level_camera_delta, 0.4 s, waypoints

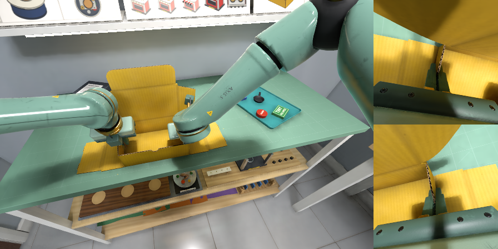R -12 415 363, -12 81 58, 98 -1 20, 3. L -216 408 316, -7 95 29, 97 0 22, 2. Base. Head -11 46. Camera 437, 0 72 70, 100 0 0

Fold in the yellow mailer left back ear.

R499508501501500500497 L500510501497500500528 B500500500
